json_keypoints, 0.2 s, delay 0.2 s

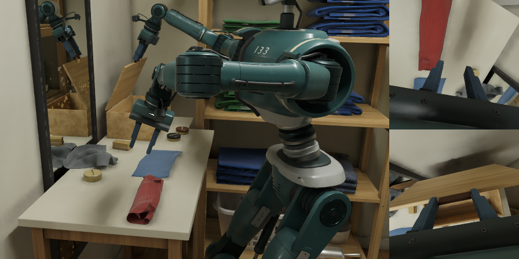R 370 -686 323, 42 -18 -89, -37 -93 1, 60. L 429 -10 161, 32 -12 -94, 91 -23 34, 38. Base. Camera 527 1046 542, -22 -93 -30, -97 22 2
{"right": {"points": [319.9, -665.2, 429.9, 385.0, -649.4, 322.6, 355.2, -723.5, 323.3]}, "left": {"points": [390.4, 4.2, 274.1, 455.3, -16.4, 171.1, 402.1, -3.0, 151.3]}, "base": [0.0, 0.0, 0.000]}

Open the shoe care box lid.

{"right": {"points": [329.9, -667.4, 432.5, 395.2, -653.3, 325.7, 366.5, -724.7, 326.4]}, "left": {"points": [390.6, 4.3, 274.1, 455.5, -16.3, 171.0, 402.3, -2.9, 151.3]}, "base": [0.0, 0.1, 0.000]}
